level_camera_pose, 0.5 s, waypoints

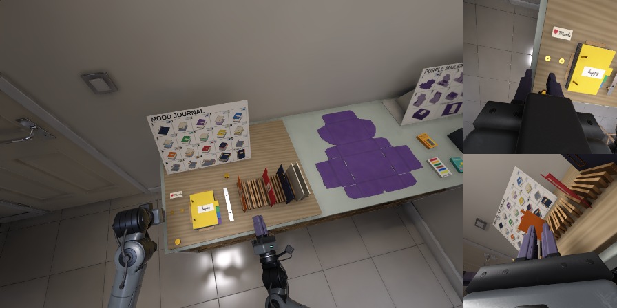R 107 804 129, -22 0 98, 67 73 14, 13. L -279 742 130, -5 97 25, 98 0 21, 30. Base. Head 0 62. Camera 1689, 0 88 47, 100 0 0
R527701282478500598567573514013 L430686282495597525598500521030 B500500500 E500500

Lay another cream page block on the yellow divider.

R561697291479500598595525520013
